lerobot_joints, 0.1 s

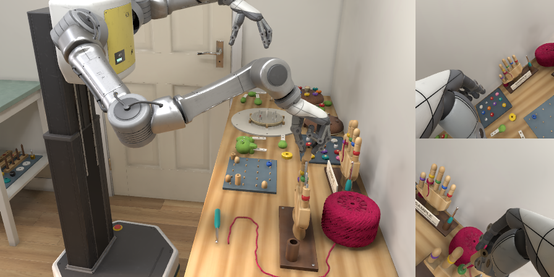R joints 47 48 -28 90 51 -72 19, 773 -334 268, 3 1 -100, 97 25 3, 10, tips 16 38 134, 26 63 135, 7 64 136, -11 47 60. L joints 85 54 -61 135 67 -99 95, 556 85 440, 0 0 -100, -100 0 0, 104, tips 9 10 133, 25 -112 135, 6 -113 135, -11 -113 131. Torso joints 817. Base. Camera 720 -1289 731, -20 88 -43, 98 22 0
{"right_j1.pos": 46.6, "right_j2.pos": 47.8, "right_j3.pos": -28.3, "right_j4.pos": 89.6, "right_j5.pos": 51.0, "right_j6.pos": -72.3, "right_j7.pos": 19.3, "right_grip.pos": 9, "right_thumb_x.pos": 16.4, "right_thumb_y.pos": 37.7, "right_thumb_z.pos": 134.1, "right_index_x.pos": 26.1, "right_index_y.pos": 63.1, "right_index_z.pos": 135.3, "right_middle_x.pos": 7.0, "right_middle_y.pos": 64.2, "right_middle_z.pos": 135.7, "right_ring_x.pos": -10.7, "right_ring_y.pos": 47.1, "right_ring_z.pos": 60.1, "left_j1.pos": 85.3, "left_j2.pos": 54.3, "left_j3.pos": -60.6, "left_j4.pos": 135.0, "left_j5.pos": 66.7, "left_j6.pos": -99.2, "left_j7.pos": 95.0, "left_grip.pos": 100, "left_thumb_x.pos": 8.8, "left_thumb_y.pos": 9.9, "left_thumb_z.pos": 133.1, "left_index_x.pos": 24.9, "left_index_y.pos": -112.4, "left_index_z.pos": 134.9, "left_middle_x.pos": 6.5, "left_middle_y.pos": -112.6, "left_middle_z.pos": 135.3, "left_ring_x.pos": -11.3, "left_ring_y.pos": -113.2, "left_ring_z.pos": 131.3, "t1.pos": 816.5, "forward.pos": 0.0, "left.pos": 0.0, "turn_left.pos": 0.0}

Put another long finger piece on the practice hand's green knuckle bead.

{"right_j1.pos": 46.4, "right_j2.pos": 47.7, "right_j3.pos": -28.3, "right_j4.pos": 89.7, "right_j5.pos": 50.9, "right_j6.pos": -72.2, "right_j7.pos": 19.4, "right_grip.pos": 0, "right_thumb_x.pos": 15.4, "right_thumb_y.pos": 51.5, "right_thumb_z.pos": 129.4, "right_index_x.pos": 24.6, "right_index_y.pos": 55.0, "right_index_z.pos": 132.8, "right_middle_x.pos": 6.4, "right_middle_y.pos": 57.8, "right_middle_z.pos": 132.7, "right_ring_x.pos": -10.7, "right_ring_y.pos": 47.1, "right_ring_z.pos": 60.0, "left_j1.pos": 85.3, "left_j2.pos": 54.3, "left_j3.pos": -60.6, "left_j4.pos": 135.0, "left_j5.pos": 66.7, "left_j6.pos": -99.2, "left_j7.pos": 95.0, "left_grip.pos": 100, "left_thumb_x.pos": 8.8, "left_thumb_y.pos": 9.9, "left_thumb_z.pos": 133.1, "left_index_x.pos": 24.9, "left_index_y.pos": -112.4, "left_index_z.pos": 134.9, "left_middle_x.pos": 6.5, "left_middle_y.pos": -112.6, "left_middle_z.pos": 135.3, "left_ring_x.pos": -11.3, "left_ring_y.pos": -113.2, "left_ring_z.pos": 131.3, "t1.pos": 816.5, "forward.pos": 0.2, "left.pos": -0.1, "turn_left.pos": 0.0}
